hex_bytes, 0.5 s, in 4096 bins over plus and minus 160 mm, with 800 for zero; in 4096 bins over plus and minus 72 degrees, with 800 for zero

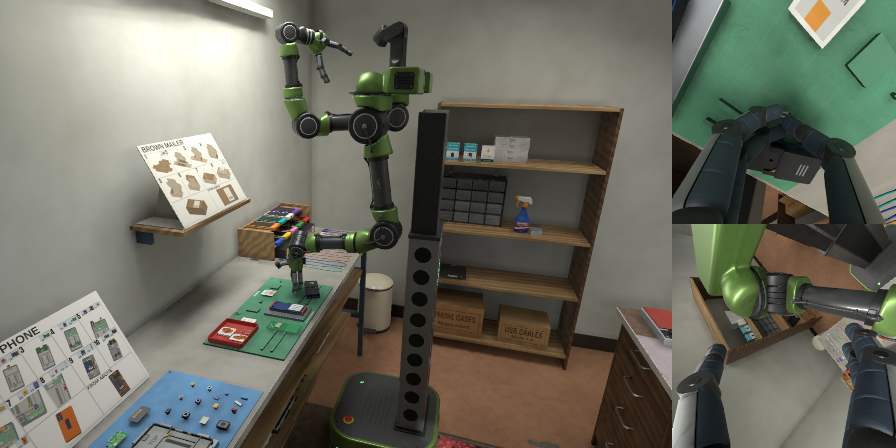R 4 -68 1811, 66 71 25, -62 70 -35, 126, tips 0 -75 146, 12 74 147, -12 74 147. L -153 804 1585, 0 100 0, -34 0 94, 0, tips 0 7 145, 12 -10 148, -12 -3 145. Base. Camera 1694, 1 31 95, 100 -2 0

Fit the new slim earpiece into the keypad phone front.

8008008008008008000008008008008008008008008008008217DE795802800880FFF800800800800800800800800800800800800
